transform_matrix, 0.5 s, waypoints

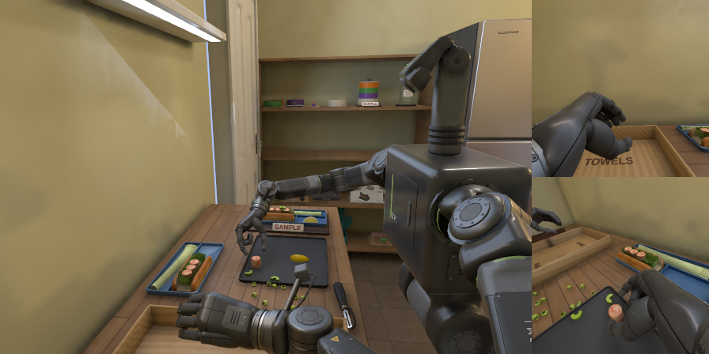R 429 -240 919, -31 63 -71, 90 44 0, 29, tips 15 16 124, 15 77 125, 6 44 74, -10 40 66, -21 39 59. L 487 181 1003, 58 -58 -57, -79 -22 -58, 29, tips 15 -25 125, 21 -69 126, 4 -69 125, -12 -70 121, -27 -72 109. Base. Camera 334 699 1404, 6 -96 -26, -100 -5 -2
right matrix: -0.317 0.897 -0.309 0.429 0.637 0.443 0.631 -0.240 0.702 0.003 -0.712 0.919; gripper: 0.029; thumb: 0.015 0.016 0.124; index: 0.015 0.077 0.125; middle: 0.006 0.044 0.074; ring: -0.010 0.040 0.066; little: -0.021 0.039 0.059
left matrix: -0.210 -0.786 0.582 0.487 -0.786 -0.218 -0.578 0.181 0.581 -0.579 -0.572 1.003; gripper: 0.029; thumb: 0.015 -0.025 0.125; index: 0.021 -0.069 0.126; middle: 0.004 -0.069 0.125; ring: -0.012 -0.070 0.121; little: -0.027 -0.072 0.109
base: 0.000 0.000 0.000

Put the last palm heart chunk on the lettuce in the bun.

right matrix: -0.317 0.897 -0.309 0.426 0.636 0.443 0.632 -0.234 0.703 0.003 -0.711 0.897; ring: -0.010 0.040 0.065
left matrix: -0.214 -0.785 0.581 0.487 -0.785 -0.216 -0.581 0.181 0.581 -0.580 -0.570 1.003; index: 0.021 -0.069 0.125; middle: 0.004 -0.068 0.125; ring: -0.012 -0.069 0.121
